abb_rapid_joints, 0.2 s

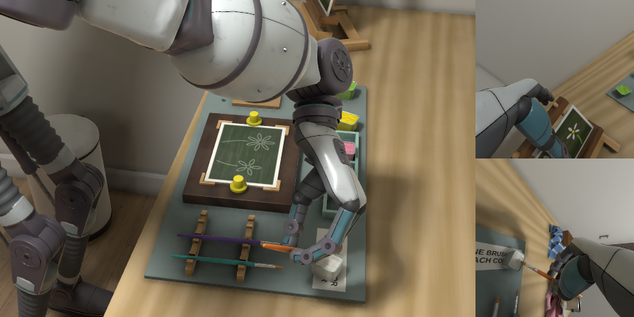R joints 121 34 -130 94 -121 94 -94, 726 -345 111, -37 -53 -76, 83 -56 -1, 4, tips 21 45 153, 34 68 154, 9 69 154. L joints 35 44 11 116 45 -93 11, 636 472 222, 0 0 -100, -100 0 0, 119, tips 21 13 152, 30 -130 154, 6 -130 154. Torso joints 492. Camera 833 -976 781, -23 74 -63, 96 29 -1
T_ROB_R: MoveAbsJ [120.9,34.2,-129.8,94.4,-120.6,93.8,-94.3], vmax, fine, tool0;
T_ROB_R: g_MoveTo 3.5;
T_ROB_R: Set_thumb [21.4,44.5,152.6];
T_ROB_R: Set_index [34.1,68.2,154.5];
T_ROB_R: Set_middle [8.8,68.7,154.0];
T_ROB_L: MoveAbsJ [35.2,44.2,11.3,116.4,45.0,-93.4,10.7], vmax, fine, tool0;
T_ROB_L: g_MoveTo 119.0;
T_ROB_L: Set_thumb [21.3,13.5,151.9];
T_ROB_L: Set_index [29.9,-129.6,153.6];
T_ROB_L: Set_middle [5.7,-130.1,154.5];
Set_torso [491.8];

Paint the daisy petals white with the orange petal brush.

T_ROB_R: MoveAbsJ [120.1,33.9,-129.9,93.9,-120.9,93.4,-93.9], vmax, fine, tool0;
T_ROB_R: g_MoveTo 0.0;
T_ROB_R: Set_thumb [23.4,60.6,147.1];
T_ROB_R: Set_index [32.1,59.6,151.3];
T_ROB_R: Set_middle [8.1,60.7,150.2];
